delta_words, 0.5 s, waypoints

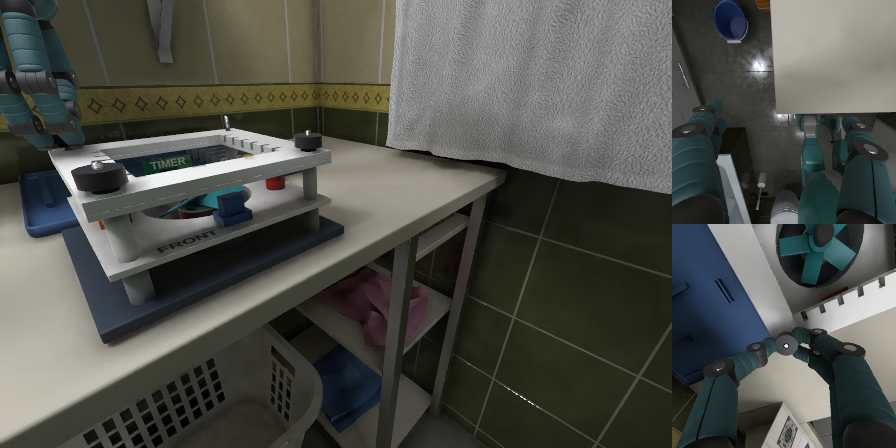R -253 43 292, 0 100 2, 38 2 -93, 15, tips 0 -16 145, 12 16 146, -12 16 146. L -394 -7 -41, 0 100 0, 76 0 64, 126, tips 0 75 145, 12 -74 147, -12 -74 147. Base. Head -40 26. Camera 896, 0 44 90, 100 0 0

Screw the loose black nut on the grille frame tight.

R right 1 near 1 cw 68 tipleft 1 close 14t500512495i500492497m500491497 L down 1 tipaway 0 B500500500
